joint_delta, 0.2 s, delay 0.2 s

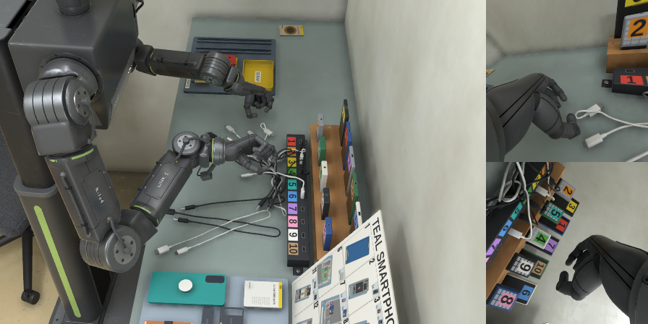R joints 14 24 -65 118 -62 -65 1, 465 -50 156, 85 -51 -14, 53 83 17, 5, tips 15 27 91, 15 52 92, 5 36 62, -9 34 55, -18 33 50. L joints -18 27 -7 126 -2 -67 75, 416 261 38, 28 -30 -91, -73 -69 0, 15, tips 14 -20 90, 14 -58 92, 5 -37 62, -8 -34 56, -18 -33 50. Torso joints 791. Base. Camera 492 -991 1109, -7 70 -71, 99 11 0

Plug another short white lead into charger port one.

R500500500500500500500499t500500500i500499500m499500500r500500500l500500500 L565457485456540429511496t500497500i500503499m501500500r500500499l500500499 B500500500
